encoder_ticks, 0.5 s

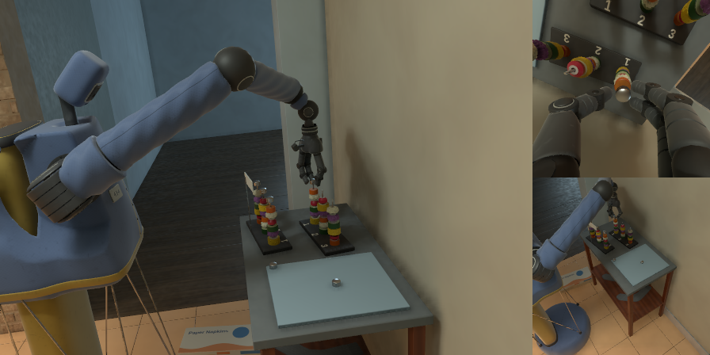R joints 120 -7 -121 74 -65 37 55, 820 208 199, 1 -1 -100, -43 90 -1, 29, tips 0 -26 177, 15 25 178, -15 25 178. Torso joints 612. Base. Camera 556 -1371 736, 5 95 -31, 99 -8 -9
3419,1971,673,2894,1305,2474,2679,29,0,-26,177,15,25,178,-15,25,178,612,0,0,2048

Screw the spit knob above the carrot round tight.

3487,1934,552,2925,1485,2551,2080,29,0,-26,177,15,25,178,-15,25,178,613,0,0,2048
